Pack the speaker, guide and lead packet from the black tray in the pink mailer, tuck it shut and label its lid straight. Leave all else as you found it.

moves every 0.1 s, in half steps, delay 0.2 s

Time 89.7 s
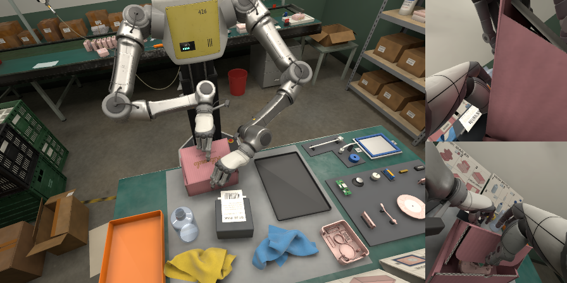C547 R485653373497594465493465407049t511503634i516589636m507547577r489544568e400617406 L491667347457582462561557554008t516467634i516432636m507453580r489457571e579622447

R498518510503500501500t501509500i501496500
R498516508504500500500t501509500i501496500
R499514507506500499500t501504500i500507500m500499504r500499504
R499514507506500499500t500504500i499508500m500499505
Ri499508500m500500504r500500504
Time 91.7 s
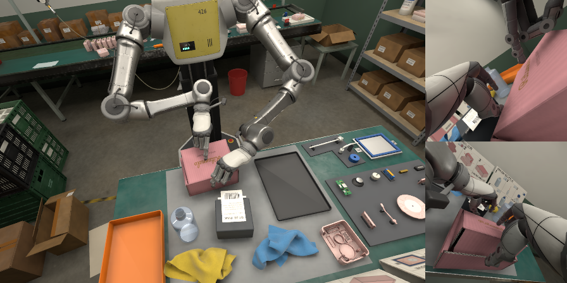C547 R482655383499596471493471405064t510495634i516604636m507547580r489543572e397621409 L494663347457581461560558555026t513481634i517425636m507453580r489457571e583620450

R493528529505500502500 L548506497484484525500
R495538516507500501500e494512510 L545518499482482526500
R497544511509500500500e491510509 L539524502483482527500
R496540505509500500500 L530528502483482527500
R497534504506500499500i501498501 L519526501484484525500
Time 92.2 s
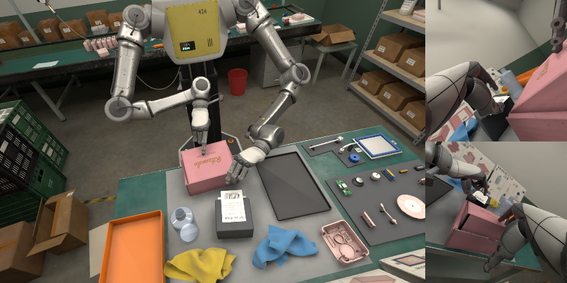C547 R480661391498597474494474404074t509490633i516614634m507547580r489543572e396625412 L507662346448566445540575553019t514475634i517425636m507453580r489457571e580635464

R498524501 L507522501487488518500
R498514501 L500514500492492511500
R498506501i501498501 L498508501496494505500
R500498500
R500478500
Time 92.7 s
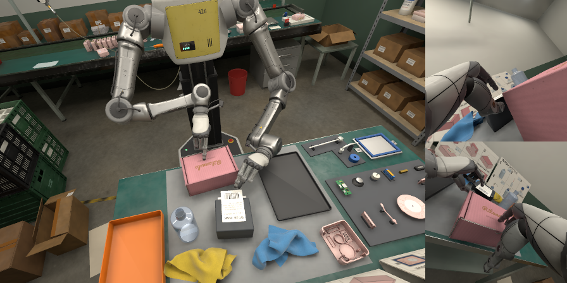C547 R479668392498597477493477403073t509490633i516613634m507547580r489543572e395627414 L510667345445550434521586547019t514474634i517425636m507453580r489457571e572644470

R496458497502496499500e496478484
R487452484500484500500
R479460468500472500500i499501500
R472474460500466500500
R469486460500464500500
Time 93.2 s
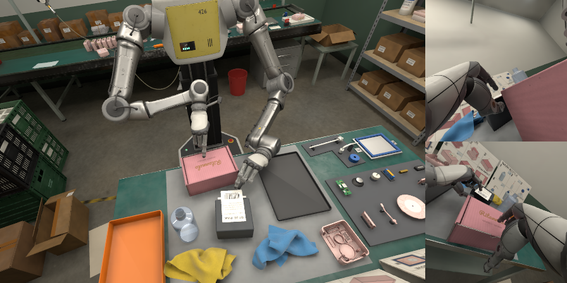C547 R478660389500597477501477403073t509490633i517611635m507547580r489543572e389620410 L510667345445550433520586547019t514474634i517425636m507453580r489457571e571645470

R469490460499462498500e416432500
R471490459501462497500
R471490459501462497500
R470490457499462498500
R470490457499462498500
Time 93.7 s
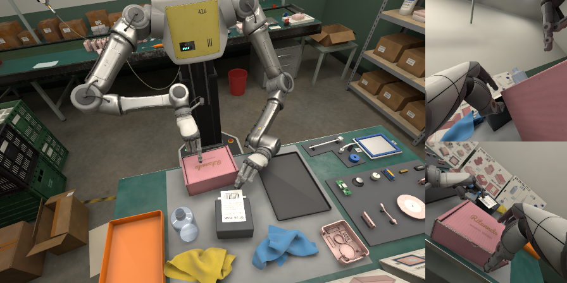C547 R471657378507597479533478408072t509490633i516610635m507547580r489543572e368603410 L510667345445550433520586547019t514474634i517425636m507453580r489457571e571645470

R470490457501462497500
R471490459501462497500e457440509
R471490459499462498500e467442506
R470490457499462498500e477444503
R470490457501462497500e487444498
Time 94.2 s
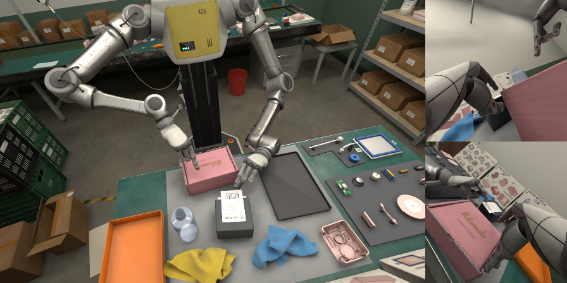C547 R463655366514597483562477425072t509490633i516610635m507547580r489543572e356588413 L510667345445550433520586547019t514474634i517425636m507453580r489457571e571645470

R471490459501464497500e497440490
R473490458501464497500
R473490458500464500500
R475490461500466500500
R480492472500476500500
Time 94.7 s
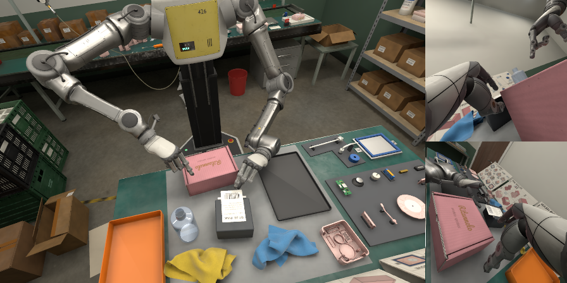C547 R456653355521597488584476451072t509490633i516610635m507547580r489543572e356571410 L510667345445550433520586547019t514474634i517425636m507453580r489457571e571645470

R488492482500484500500
R494496494
hold
hold
hold
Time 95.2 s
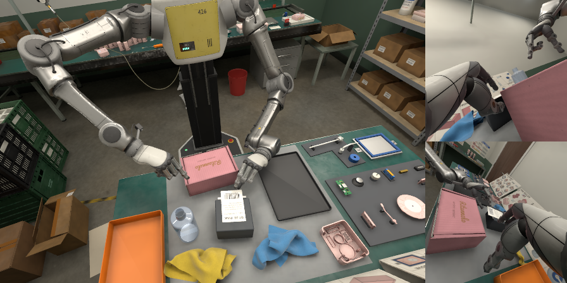C547 R452652349523597492591476465072t509490633i516610635m507547580r489543572e360563407 L510667345445550433520586547019t514474634i517425636m507453580r489457571e571645470

hold
hold
R504498503
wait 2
Rt500502501i500501500 L498498501t500501500i500501500
Rt501506501i500497501 L493500495t501498500i500504500
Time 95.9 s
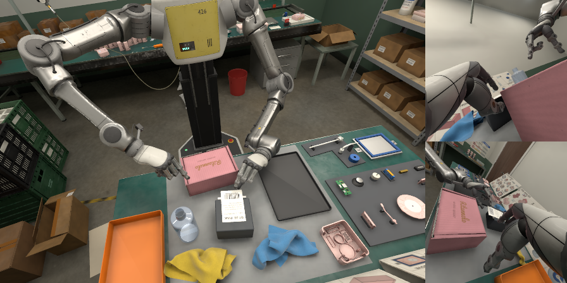C547 R453652349522597492591476465072t509490633i516610635m507547580r489543572e360563407 L510667345445550433520586547019t514474634i517425636m507453580r489457571e571645470

R501498502t501509501i500493501 L486500487t501496500i500505500
Rt502509500i500490500 L483500482i500505500
Ri500490499 L483500482t501496500i500505500
Ri500491499 L485500485t501497500i500506500
Rt501503499i500497500 L489498488t500497500i500506500
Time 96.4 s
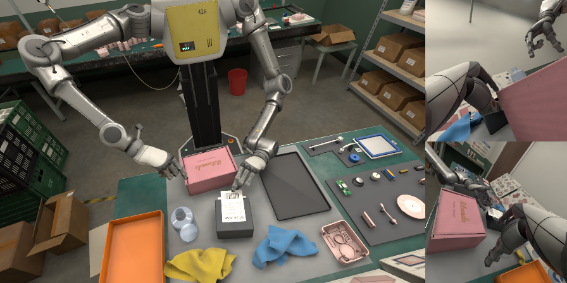C547 R453652349522597492591476465055t510502635i516599635m507547580r489543572e360563407 L506668341445550433520586547012t515470634i517431636m507453580r489457571e568644466

Ri500498500 L492496493t500497500i500506500
Rt501505500i500499500 Lt501497500i501506500
Rt501504500 Lt501496500i501506500
Rt500502500i500497500 Lt501496500i501506499
Rt500502500i500499500 Lt500496500i500505499
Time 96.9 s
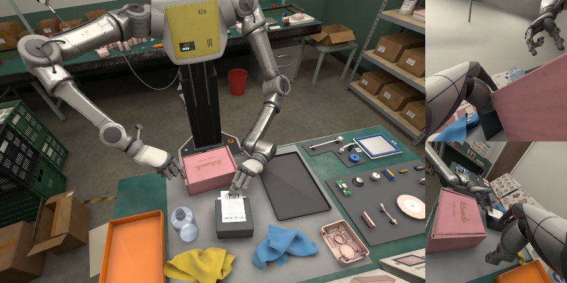C547 R453652349522597492591476465048t511507634i516594635m507547580r489543572e360563407 L504668339445550433520586547003t516466634i518440636m507453580r489457571e566644464

Lt500496501
Ri500501500 Lt501496500i500499500
Lt501495500i500499500
Lt500497499i500504499
L501498502t500494498i501510497m500500498r500500498
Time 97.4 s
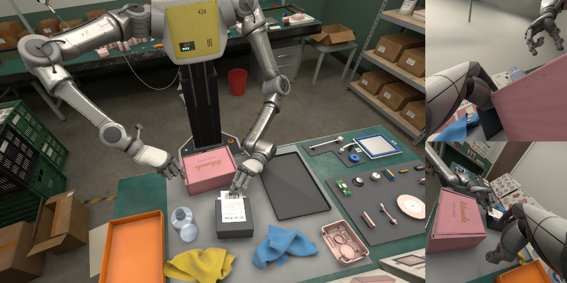C547 R453652349522597492591476465045t512508634i516593635m507547580r489543572e360563407 L505668339445550433520586547000t517460635i518442636m507453580r489457571e566644464

Lt500491496i502514495m500500496r500500497
Lt500490496r500500497
Lt501491497i502510496m500500497r500500497
Lt501491497i502511496m500500497r500500497
L502498504501500502500t501490497m500500497r500500497
